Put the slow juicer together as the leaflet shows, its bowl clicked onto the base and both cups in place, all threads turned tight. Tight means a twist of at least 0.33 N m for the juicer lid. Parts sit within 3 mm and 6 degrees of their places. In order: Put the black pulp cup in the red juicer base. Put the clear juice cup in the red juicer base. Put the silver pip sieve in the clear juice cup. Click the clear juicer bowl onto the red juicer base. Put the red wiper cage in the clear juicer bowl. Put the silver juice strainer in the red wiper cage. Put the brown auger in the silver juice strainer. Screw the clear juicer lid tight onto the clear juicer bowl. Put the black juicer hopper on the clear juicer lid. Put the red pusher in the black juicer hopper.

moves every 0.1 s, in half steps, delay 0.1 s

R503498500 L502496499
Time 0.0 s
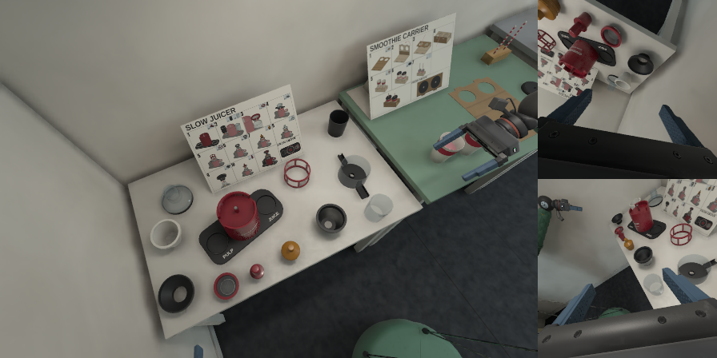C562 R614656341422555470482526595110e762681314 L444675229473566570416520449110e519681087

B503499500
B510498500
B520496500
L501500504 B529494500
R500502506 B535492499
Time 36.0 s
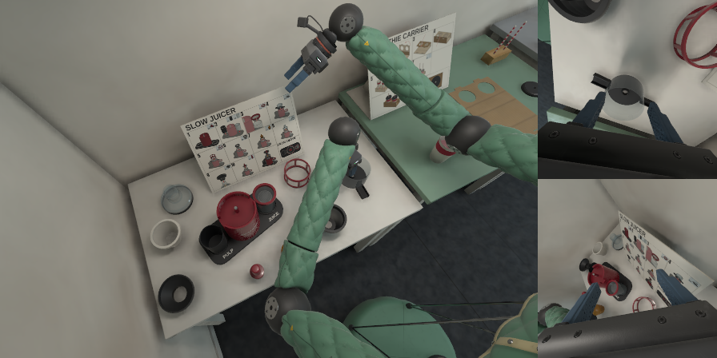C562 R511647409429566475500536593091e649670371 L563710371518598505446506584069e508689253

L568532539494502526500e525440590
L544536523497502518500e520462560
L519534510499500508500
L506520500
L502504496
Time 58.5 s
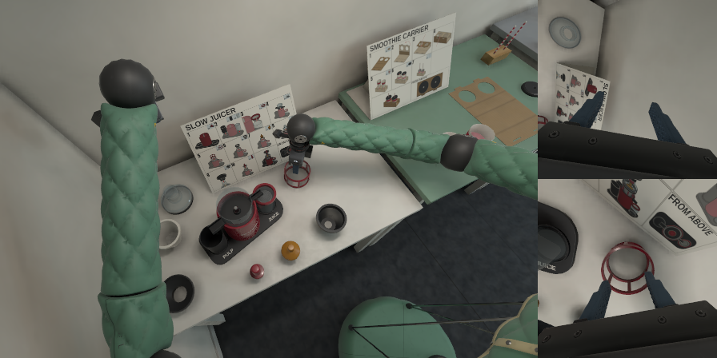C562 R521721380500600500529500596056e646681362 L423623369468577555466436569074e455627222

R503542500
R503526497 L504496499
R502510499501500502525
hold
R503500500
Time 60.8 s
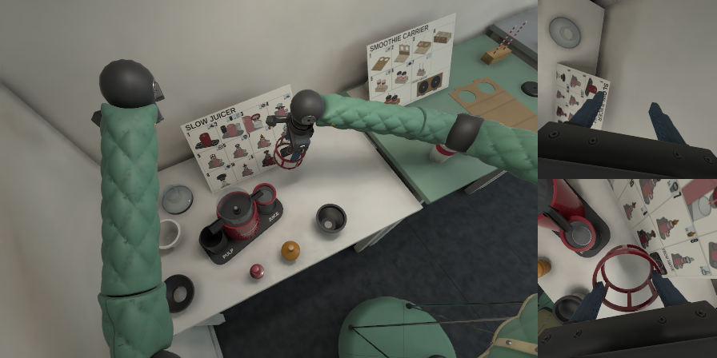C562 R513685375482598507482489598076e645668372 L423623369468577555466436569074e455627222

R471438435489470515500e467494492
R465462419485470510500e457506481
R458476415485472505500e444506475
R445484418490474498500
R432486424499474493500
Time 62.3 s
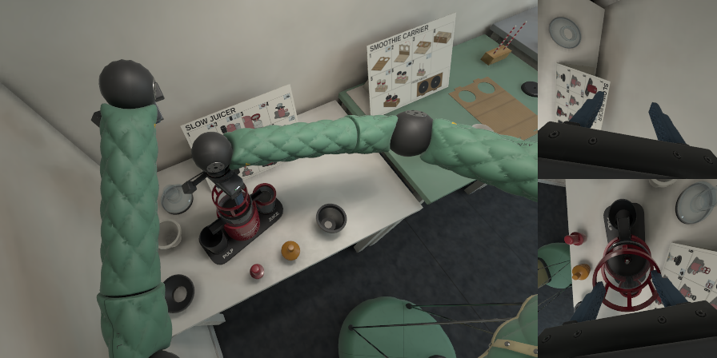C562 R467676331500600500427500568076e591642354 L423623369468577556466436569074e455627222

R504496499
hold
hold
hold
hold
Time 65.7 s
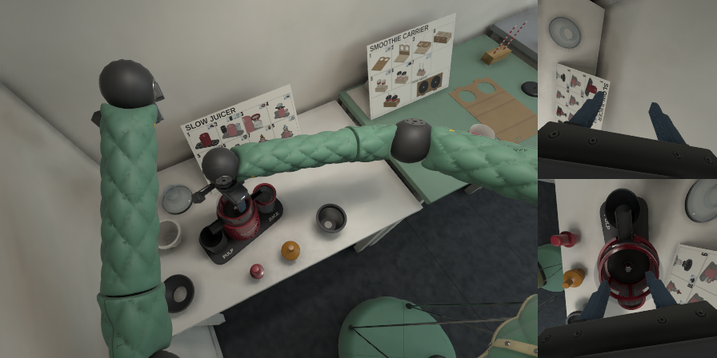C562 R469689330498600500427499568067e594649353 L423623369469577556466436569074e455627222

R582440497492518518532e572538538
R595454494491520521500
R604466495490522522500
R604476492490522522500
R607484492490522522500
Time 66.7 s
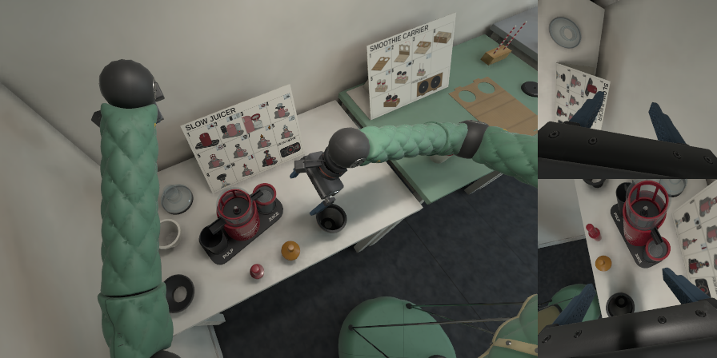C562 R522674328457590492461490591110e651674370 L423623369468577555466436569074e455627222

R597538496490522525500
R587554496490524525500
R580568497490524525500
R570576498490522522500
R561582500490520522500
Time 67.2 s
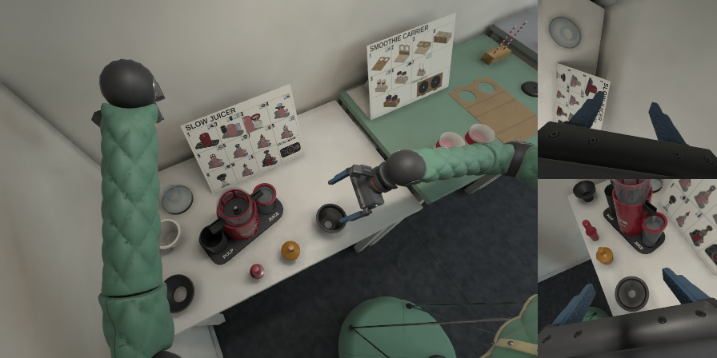C562 R546688327436577496485493599110e692689360 L423623369468577556466436569074e455627222

R551588501493520522500
R543594500493520522500
R527590498492518518500
R501568502496512511500
R487542500500506506500
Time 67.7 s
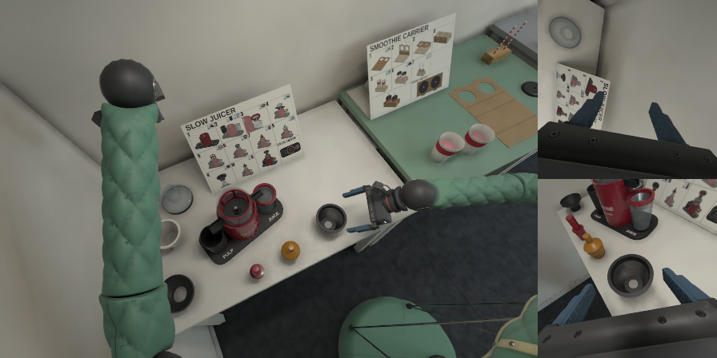C562 R557713327423564502503500600110e722699339 L423623369468577555466436569074e455627222

R490518501
hold
R502496499
hold
hold
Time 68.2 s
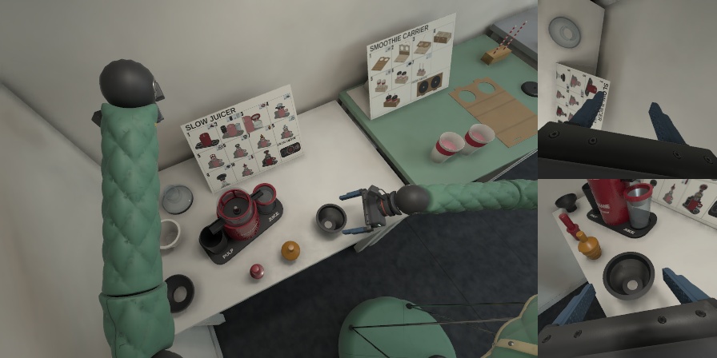C562 R555717328422563504505499600110e722703334 L423623369468577555466436569074e455627222

hold
hold
hold
R487508500
R474520501498500501500
R469524501
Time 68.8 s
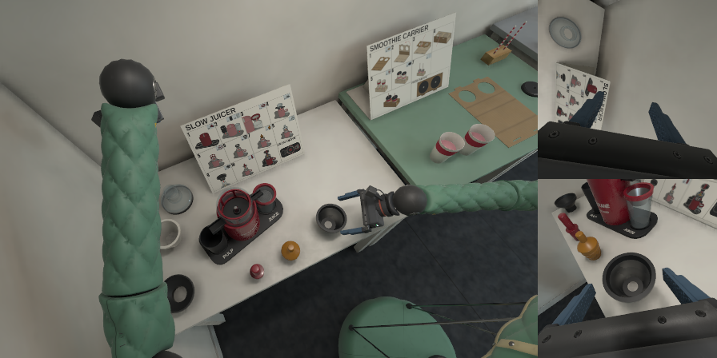C562 R552718328422563504504500600110e721703334 L423623369468577555466436569074e455627222

R469524501
R473520499e466510506
R484514500e475504508
R493504501e484502506
R500498500e488500505
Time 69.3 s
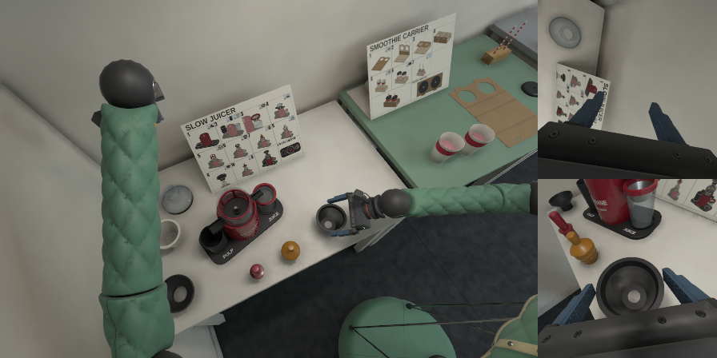C562 R545724328422563503505500600110e713707333 L423623369468577555466436569074e455627222

Re491500505
R504498499500500500490
hold
R502498499
hold
R502498499500500500495
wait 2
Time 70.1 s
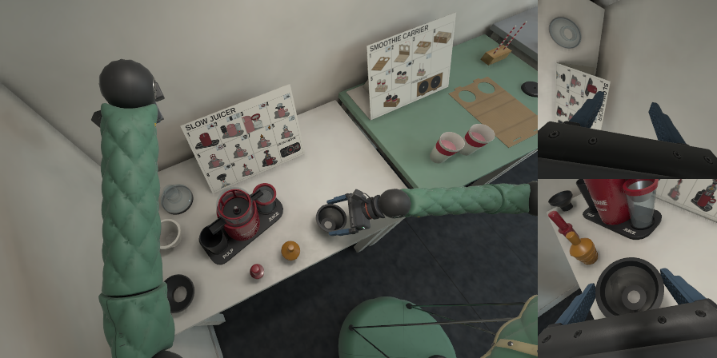C562 R545724328422563504505500600104e713707333 L423623369468577555466436569074e455627222

R500474500
R497448500
R484424500
R469410501500502500500
R456402501e421494534
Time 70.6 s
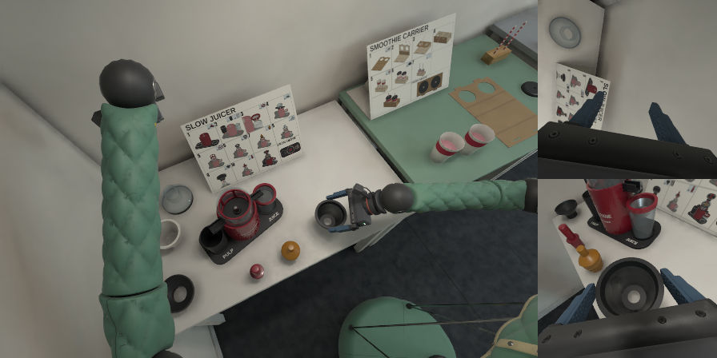C562 R542712328422563504505500600104e709706336 L423623369468577555466436569074e455627222

R450404501e414490535
R449404502498502501500e407488533
R449404502
R449404499
R446404499
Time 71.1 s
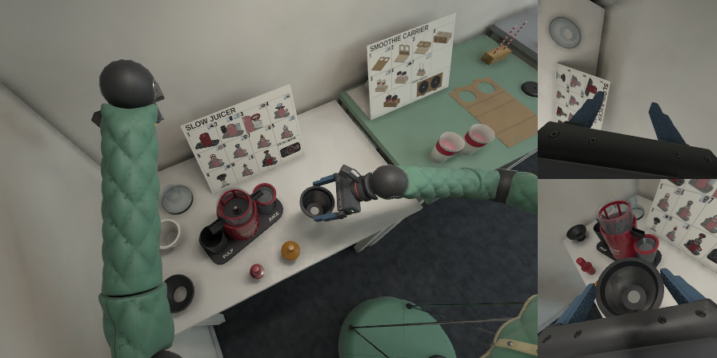C562 R528686329422563505506501600104e687704344 L423623369468577555466436569074e455627222

R439414503501502502500
R429422503
R419436501500502500500
R411450501500502500500
R403466502
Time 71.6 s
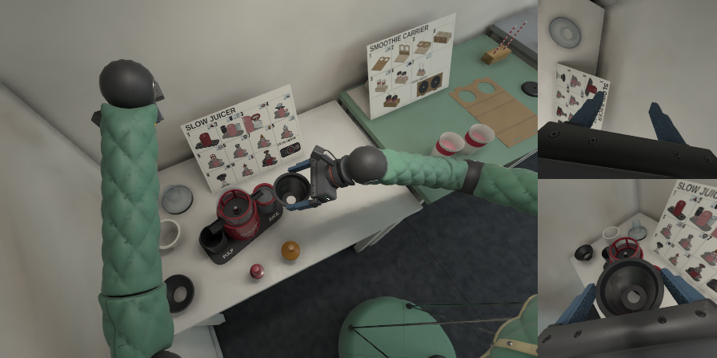C562 R507666329422563506508501600104e658697350 L423623369468577555466436569074e455627222

R399480503501502502500
R399492503
R399500503
R402506503500502500500
R412516502
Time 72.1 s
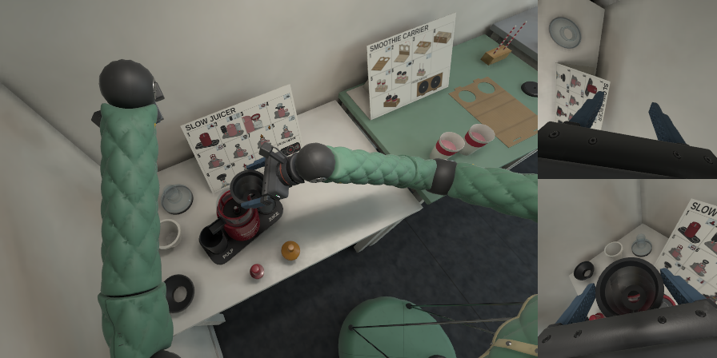C562 R478663330423563507509500600104e631690347 L423623369468577555466436569074e455627222

R440536501500502503500
R472556501500502503500
R493558501
R503546500
R506526500
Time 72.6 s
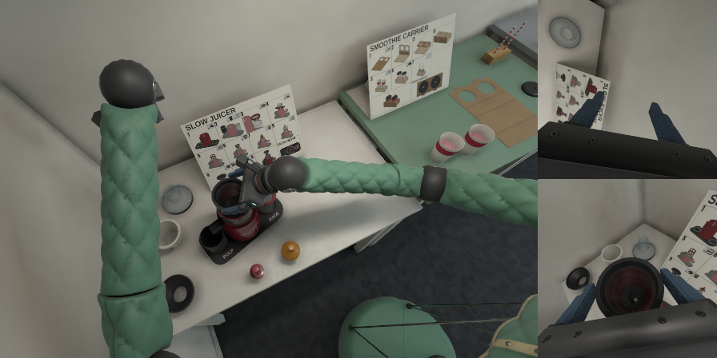C562 R465675330422562508510500599104e623691342 L423623369468577555466436569074e455627222

hold
hold
R502496499
R502498499
R502506499
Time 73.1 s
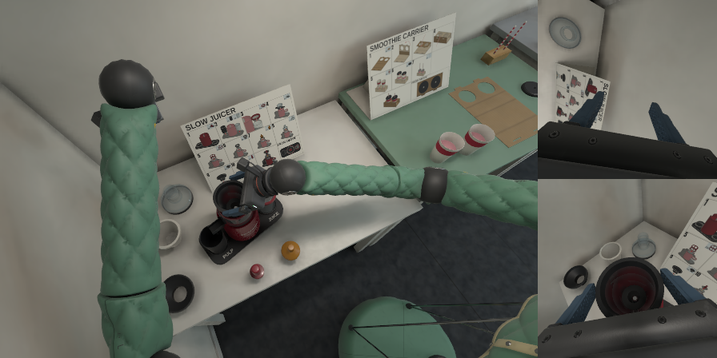C562 R465678330422562508510500599104e624692341 L423623369468577555466436569074e455627222

R502514499502500499500
R503522500
R503524500
R504526499
R503526497
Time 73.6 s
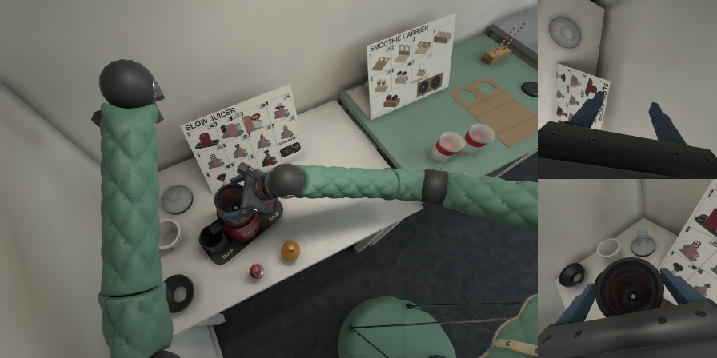C562 R465684331423563508510500599104e625693340 L423623369468577555466436569074e455627222

R503522497
R504518499
hold
hold
R502498499
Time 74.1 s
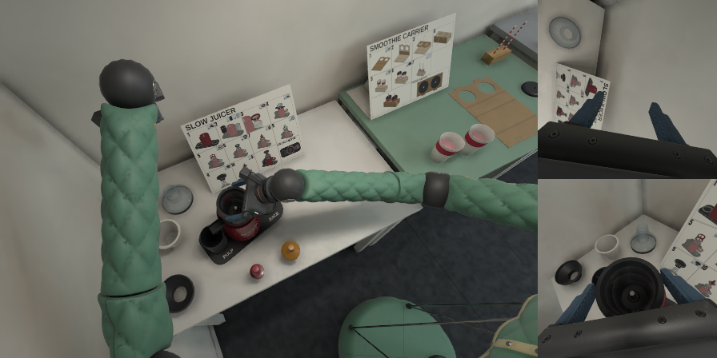C562 R466689330423563508510500599104e627695338 L423623369468577555466436569074e455627222

hold
R502498499500500500510
hold
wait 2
R507494499
R520482499
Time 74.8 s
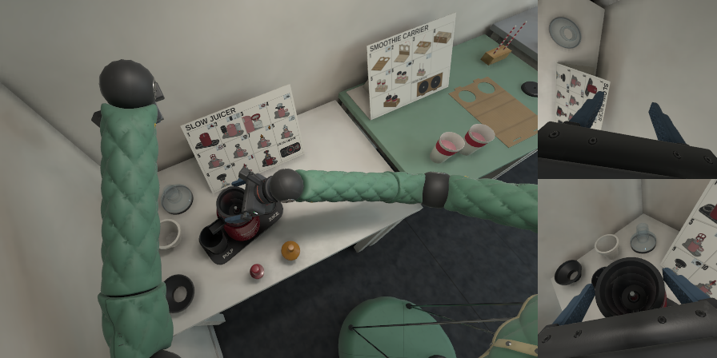C562 R465690330423563508510500599110e627695338 L423623369468577555466436569074e455627222

R536468495500500500495
R556460491500498500500
R570458487
R580468476500494500495
R592480466501490502500e560518509
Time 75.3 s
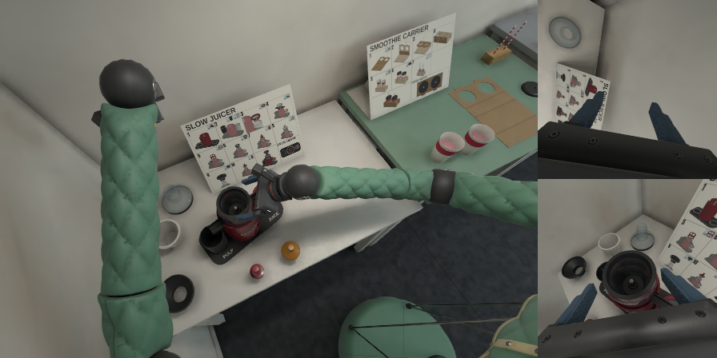C562 R476682329423563507509500600105e634696342 L423623369468577555466436569074e455627222

R595488460500488503495
R597494459498488501500
R595508460500488500495
R589522460500486500500
R585540461500486500495
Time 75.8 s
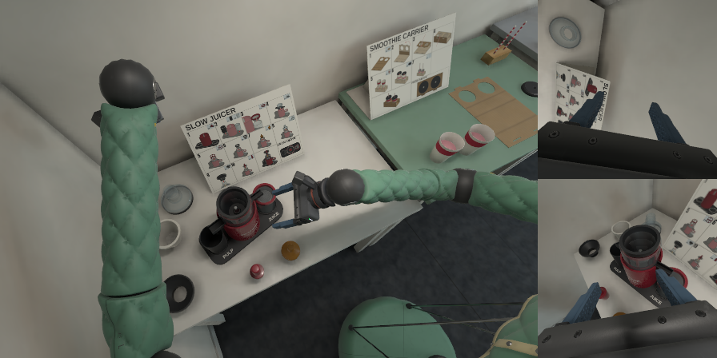C562 R501680318421562500499499600090e655702344 L423623369468577556466436569074e455627222

R579556466500488500500
R570568468498488501500
R562576470498488501500
R549580474500488500500
R535582473500490500500
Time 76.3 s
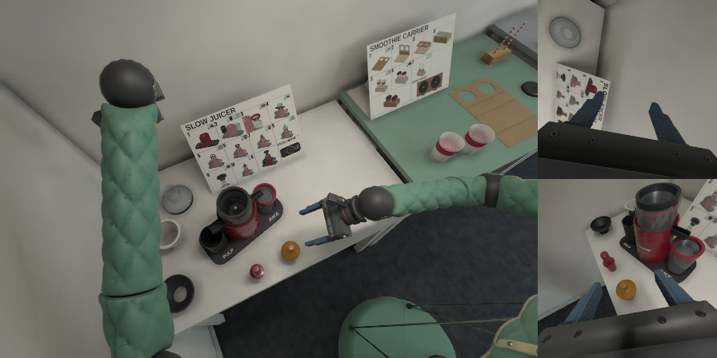C562 R522696309422561490487500599085e680707341 L423623369468577555466436569074e455627222

R509562479500494500500
R492540488500496500500
R492518494
hold
hold
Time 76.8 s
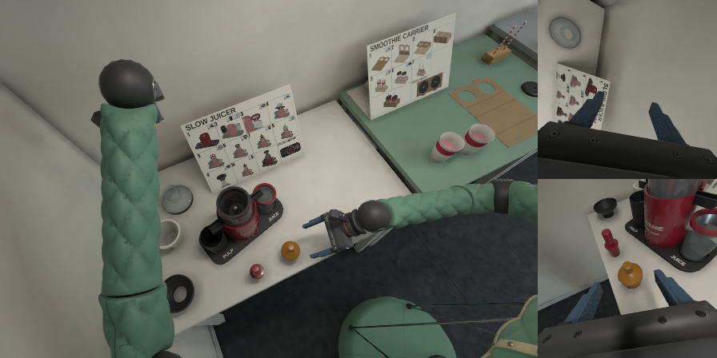C562 R524712304422561486482500598085e686709337 L423623369469577555466436569074e455627222

R503496500
R500498500500500500461
R487508498
R475520495498500501500
R462528493
